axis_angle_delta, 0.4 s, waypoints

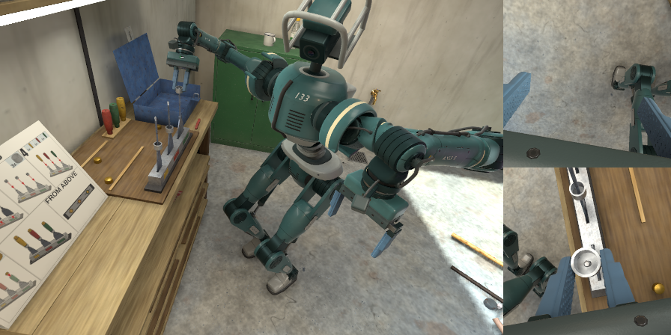R 363 -337 1027, 32 37 -87, 77 -64 1, 27. L 310 471 1044, 0 0 -100, 0 -100 0, 110. Base. Camera 755 639 1481, -50 -61 -61, -82 55 13

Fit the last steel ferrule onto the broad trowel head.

right position: -0.1 0.0 -7.2; rotation: -0.22 0.97 0.07 0.6; gripper: 0.0
left position: 0.1 -0.1 0.0
base: 0.0 0.0 0.0
